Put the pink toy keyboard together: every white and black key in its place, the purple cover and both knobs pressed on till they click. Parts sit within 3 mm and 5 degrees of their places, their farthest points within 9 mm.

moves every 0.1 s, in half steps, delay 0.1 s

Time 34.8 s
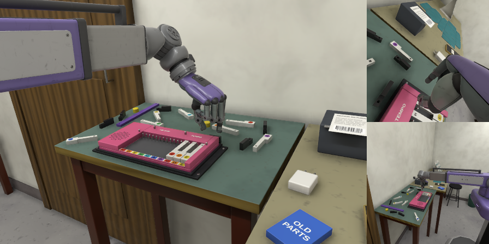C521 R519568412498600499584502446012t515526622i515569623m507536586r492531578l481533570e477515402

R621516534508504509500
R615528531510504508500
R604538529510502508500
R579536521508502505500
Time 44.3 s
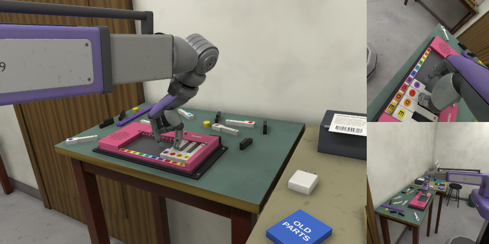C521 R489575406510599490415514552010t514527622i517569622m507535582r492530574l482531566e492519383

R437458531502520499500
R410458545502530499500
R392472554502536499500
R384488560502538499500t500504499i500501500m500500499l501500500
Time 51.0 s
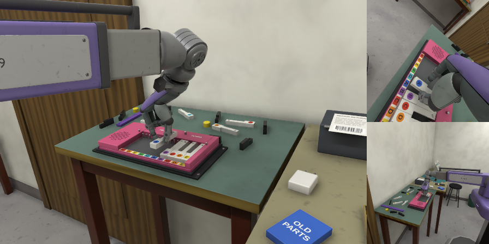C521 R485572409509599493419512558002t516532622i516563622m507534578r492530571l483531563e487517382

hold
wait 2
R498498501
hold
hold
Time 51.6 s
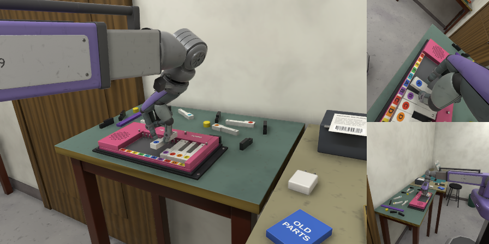C521 R484572409510599492419513558002t516532622i516563622m507534578r492530571l483531563e487517382

Rt499504499
hold
hold
R499502498497496499500
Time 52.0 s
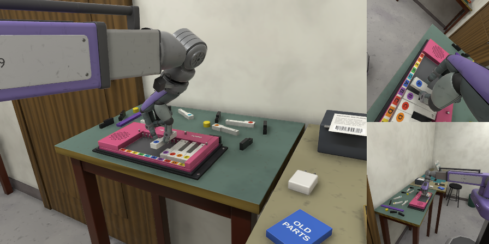C521 R484572409510599492419513558001t515532622i516563622m507534578r492530571l483531563e486516382

R500504500494490499500
R500504500
R500504500497496499500
R502504499498498501500
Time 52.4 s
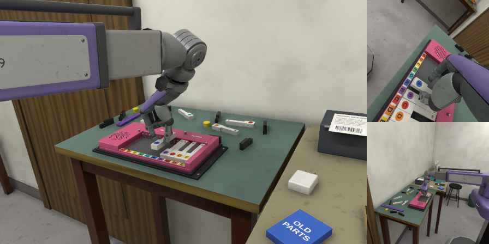C521 R484573409511599490417514554001t514532622i516563622m507534578r492530571l483531563e487517384

R502506499
R502506499
R502508499
R503508498500494500500t501503499
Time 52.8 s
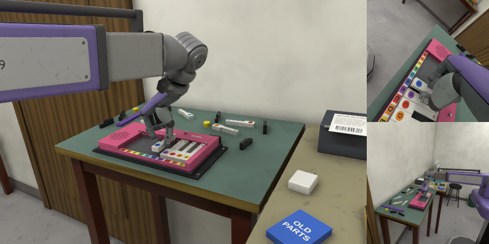C521 R485575409510599489416514553001t514532622i516563622m507534578r492530571l483531563e487518385

R502506496500490500500
R502502496500492500500
hold
hold
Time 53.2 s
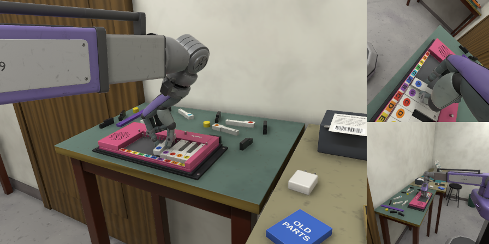C521 R485576409511599490414514549002t515532622i516563622m507534578r492530571l483531563e488519386

hold
R498494501493510507500
R497488502486518516500
R498494501490516514500
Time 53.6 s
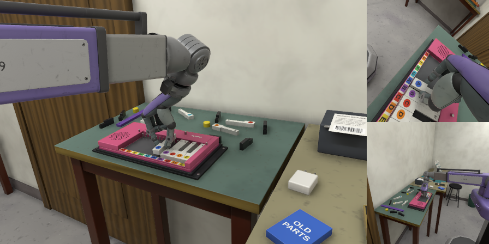C521 R485575409507599486416513552002t515532622i516563622m507534578r492530571l483531563e489519386

R500502500
R500508500498502501500
R502506499
R503506498500494500500
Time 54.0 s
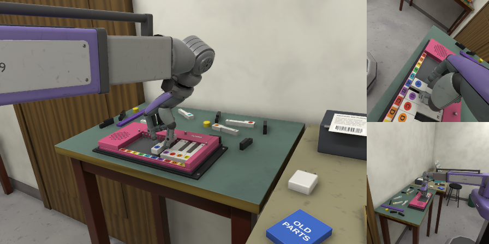C521 R485576409502598482418512556002t515532622i516563622m507534578r492530571l483531563e491520387

R504504495500490500500
R502502496500490500500
hold
hold
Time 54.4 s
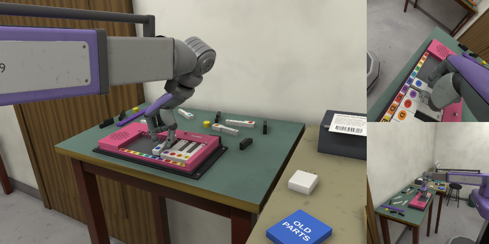C521 R485576409503598483415512551001t515533621i515564622m507534578r492530571l483531563e492521388

Rt500497500i500501500
hold
Rt500496500i500501500
Rt500495501i500501500r500500498l501500500
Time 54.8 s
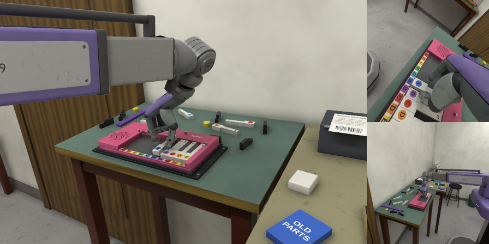C521 R485576409503598483415512551003t515532621i515565622m507534578r492530571l483531563e492521389

hold
hold
Ri500501500
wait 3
R507492503502506499500t499497501i499505501m500503509r499502508l499502508
R518482510502512499500t500499501r499502507
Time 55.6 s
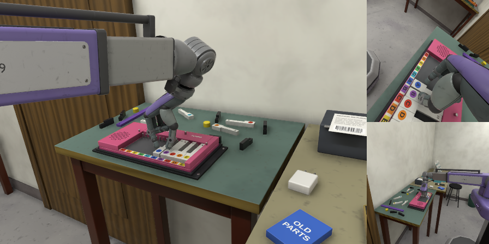C521 R485576409503598483415512551006t515529621i516566622m507534578r492530570l483531562e492521389

R542466528504530495500t500503499i500499500m500501505r500501503l500501505
R564456545507546493500t500499500i500499500m499501502r500500502l500501502
R583462559508560490500l500501502
R595478568505570490500r500500501
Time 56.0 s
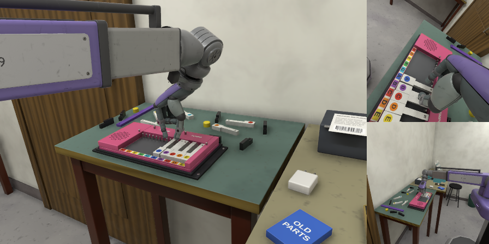C521 R493571414503599484426512566008t515529621i515568623m507536585r491531577l482532569e496516389

R600492572504574488500m500500501
R601496573504574488500
R601498573504574491500
R603500572501574494500
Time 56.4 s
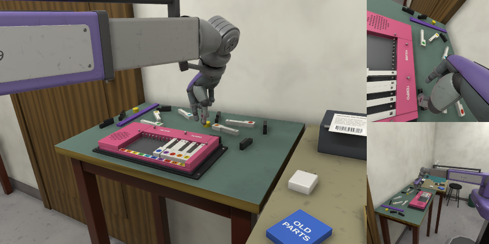C521 R512568429502599485468514594011t515526622i515569623m506536587r491531578l482533570e505513394

R603508572501574494500
R601518573502574496500
R591530565501566497500
R581538557501558497500
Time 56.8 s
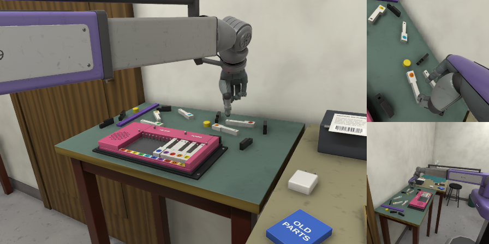C521 R533570444496599486518515597011t515526622i515569623m506536587r491531578l482533570e515514405

R555532538501540497500
R530520521502524496500
hold
R501500502
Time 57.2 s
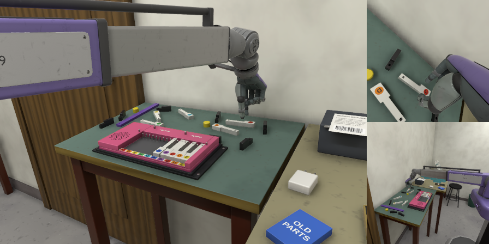C521 R545576452493599487546515587011t515526622i515569623m506536587r491531578l482533570e521520415

R500498500500500500500
hold
R499498498
R498506497
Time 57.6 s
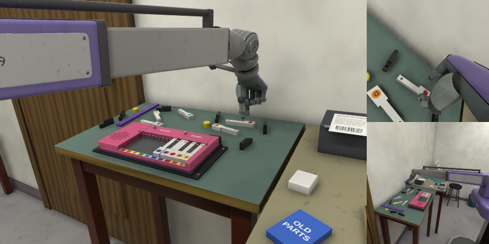C521 R545577453493599488548514587011t515526622i515569623m506536587r491531578l482533570e521520415

R498520497
R500528496
R501526497
R499518498
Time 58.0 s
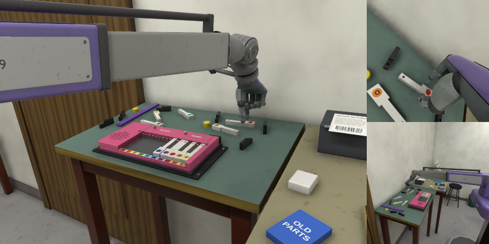C521 R545580453493599488548514587011t515526622i515569623m506536587r491531578l482533570e521524415

hold
hold
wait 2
Rt500501500i500496499
Rt500505500i501493499
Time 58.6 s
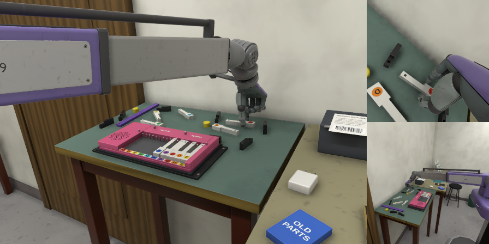C521 R545583453493599488548514587011t515526622i515569623m506536587r491531578l482533570e521526415

Ri501495499
Ri500500501
Rt500504500
Rt500504500
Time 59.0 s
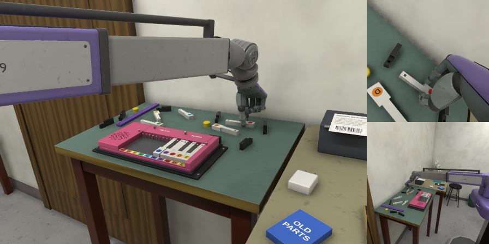C521 R545583453493599488548514587005t515531622i516565622m506536587r491531578l482533570e521526415

Ri500497500
Rt500499500i501495499
Rt500503499i500496500m500500499r500500499l501500500
Rt500506498i500496499m500499496r500499496l501499497
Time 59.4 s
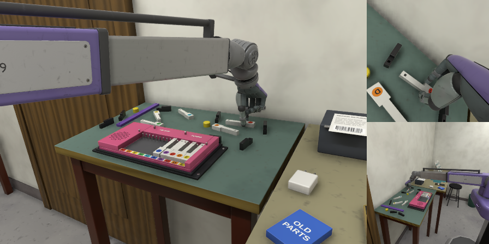C521 R545583453493599488548514587004t515532622i516564622m506536587r491531578l482533570e521526415

Rt501507498i500498500m500498496l501499496
Rm500498496r500499496
Rt501504499i501496500m501498496r500499496l501499496
Ri501495499m501499496r500499496
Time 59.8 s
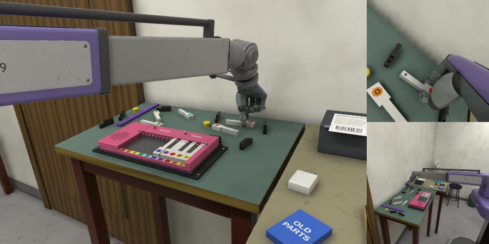C521 R545583453493599488548514587001t515534621i515565623m506534583r492530575l482532567e521526415

Rm500499496r500499496
hold
R499494498
R499484498t500504499m500500499r500500497l501500500
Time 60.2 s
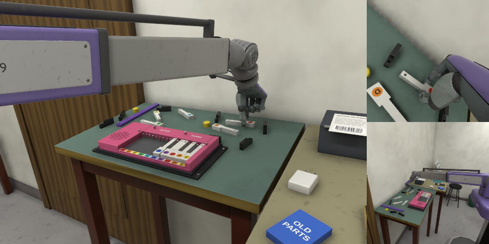C521 R545583453493599488548514587000t515534622i516565622m506533578r492529571l483531564e521526415

R491464494500506500500
R476442489500514500500
R446430478502528499500
R412432466502548499500
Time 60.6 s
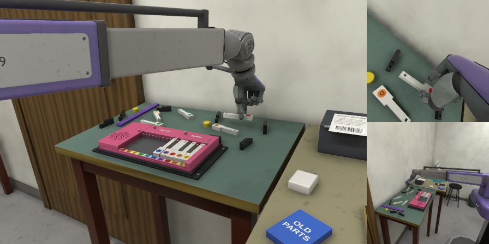C521 R542575451492599488553514583001t515533622i516564622m506533578r492529570l483531563e518520414

R388450455501562497500
R375472452499570498500
R371492449500570500500
R368498449500572500500
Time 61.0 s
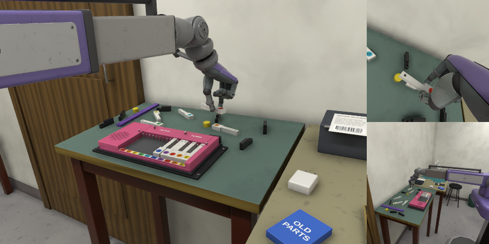C521 R519566443489599493584513553001t515533622i516564622m506533578r492529570l483531563e492512409

R371500449499572498500
R371500449499574498500
R371500449499572498500
R370502448498572501500
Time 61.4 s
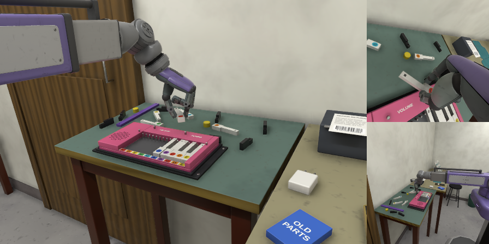C521 R493566433489599500599511506001t515533622i516564622m506533578r492529570l483531563e463512405

R375512452498570501500
R384524455498564501500
R408530466497552499500
R443526477497532502500t501505499
